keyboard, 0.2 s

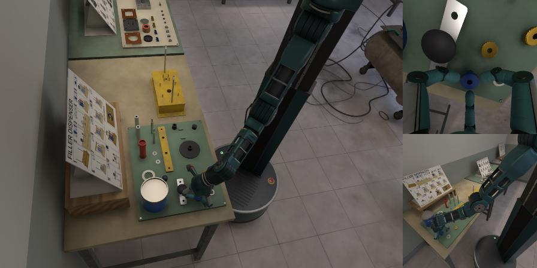R 144 1180 540, 0 100 0, 99 0 13, 40, tips 0 -29 136, 24 14 136, -24 14 136. Base. Camera 1974, 11 80 59, 99 -13 0

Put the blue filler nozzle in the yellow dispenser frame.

> x8 thumb 0 4 0 index -3 -2 0 middle 3 -2 0
